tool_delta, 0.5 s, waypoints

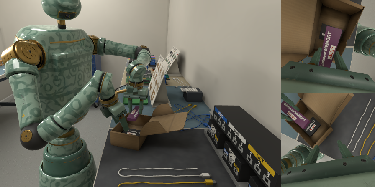R -73 391 723, 28 92 28, 60 6 -80, 60. L -18 420 915, 0 100 0, -96 0 27, 41. Base. Camera 1340, 1 34 94, 100 -2 0

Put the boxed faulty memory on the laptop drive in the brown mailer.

R500500500 L544503508500501506494
